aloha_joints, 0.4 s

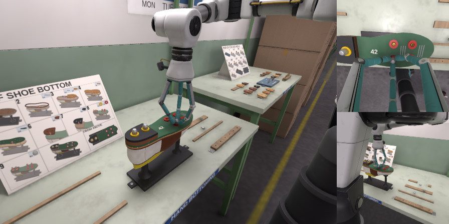R joints 91 23 -102 99 -92 78 29, 442 19 190, 0 0 -100, -68 -73 0, 12, tips 0 -12 199, 11 6 199, -11 6 199. Torso joints 453. Base. Camera 242 495 482, 39 -80 -45, -89 -46 5
[1.580, 0.404, -1.786, 1.725, -1.601, 1.361, 0.503, 0.07, 0.000, -0.012, 0.199, 0.011, 0.006, 0.199, -0.011, 0.006, 0.199, 0.453, 0.000, 0.000, 0.000]

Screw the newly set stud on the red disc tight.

[1.598, 0.401, -1.792, 1.731, -1.592, 1.362, 1.514, 0.00, 0.000, -0.005, 0.197, 0.004, 0.002, 0.197, -0.004, 0.001, 0.196, 0.448, 0.000, 0.000, 0.000]
